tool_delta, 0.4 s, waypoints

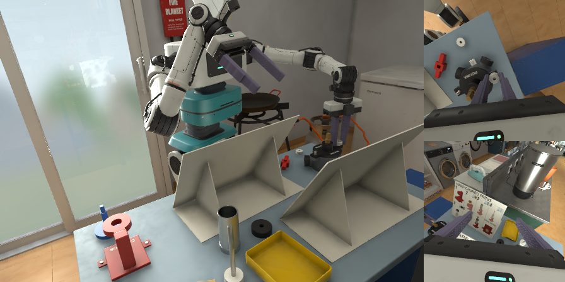R 130 161 710, 62 62 -48, -61 0 -79, 128. L 456 482 985, 0 100 0, 98 0 22, 28. Base. Camera 574, -3 41 91, 100 8 0

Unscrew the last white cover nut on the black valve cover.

R500500500 L500500500500500454493
